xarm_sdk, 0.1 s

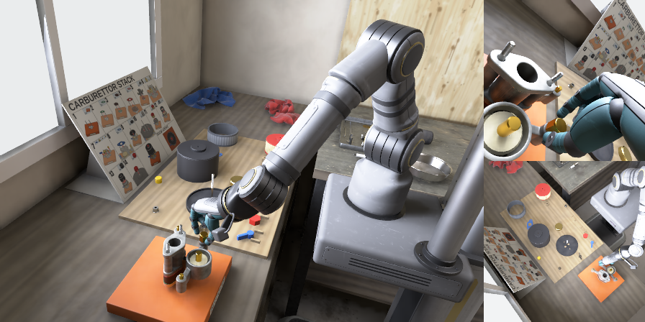R 403 263 936, 10 -5 -99, 89 -44 11, 12, tips 13 22 104, 13 57 106, 5 37 62. Base. Camera 209 779 1430, 21 -84 -49, -95 -29 9
arm.set_servo_cartesian([403.1, 263.5, 936.4, 173.7, 0.3, 63.6])
arm.set_gripper_position(131)
arm.move_thumb(13.2, 22.0, 104.4)
arm.move_index(12.8, 57.3, 105.6)
arm.move_middle(4.8, 36.6, 62.1)
base.move(0.0, 0.0, 0.0)

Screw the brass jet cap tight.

arm.set_servo_cartesian([402.0, 263.6, 935.8, 173.9, 0.4, 88.5])
arm.set_gripper_position(139)
arm.move_thumb(13.3, 21.7, 104.5)
arm.move_index(12.7, 57.1, 105.6)
arm.move_middle(5.2, 36.8, 61.6)
base.move(0.1, 0.1, 0.0)
